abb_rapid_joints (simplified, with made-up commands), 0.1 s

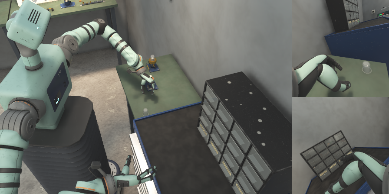R joints 0 65 5 118 -99 24 -123, 476 -298 303, 36 91 -20, 93 -37 3, 81, tips 13 -10 103, 18 89 104, 3 90 105. L joints 30 81 -57 107 104 -17 12, 432 280 74, -5 -49 -87, -97 24 -8, 24, tips 13 -14 104, 13 -64 105, 5 -37 63. Torso joints 303. Base. Camera 564 -721 1069, -10 69 -71, 99 10 -4
T_ROB_R: MoveAbsJ [0.1,65.2,4.9,118.2,-99.1,24.5,-123.0], v10, fine, tool0;
T_ROB_R: g_MoveTo 80.6;
T_ROB_R: Set_thumb [12.6,-10.3,103.3];
T_ROB_R: Set_index [17.8,89.0,104.3];
T_ROB_R: Set_middle [3.4,89.6,105.3];
T_ROB_L: MoveAbsJ [30.2,80.8,-56.5,107.1,104.1,-16.8,11.7], v10, fine, tool0;
T_ROB_L: g_MoveTo 23.5;
T_ROB_L: Set_thumb [12.7,-14.3,104.3];
T_ROB_L: Set_index [12.8,-64.2,105.3];
T_ROB_L: Set_middle [5.2,-36.6,63.0];
Set_torso [303.0];
Set_base [0.0,0.0,0.0];

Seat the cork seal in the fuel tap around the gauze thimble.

T_ROB_L: MoveAbsJ [25.4,82.2,-47.6,103.7,119.3,-26.9,-7.4], v400, fine, tool0;
T_ROB_L: g_MoveTo 23.3;
T_ROB_L: Set_thumb [12.8,-14.2,104.3];
T_ROB_L: Set_index [12.8,-64.4,105.3];
T_ROB_L: Set_middle [5.2,-36.6,61.9];
Set_base [0.1,0.1,0.0];
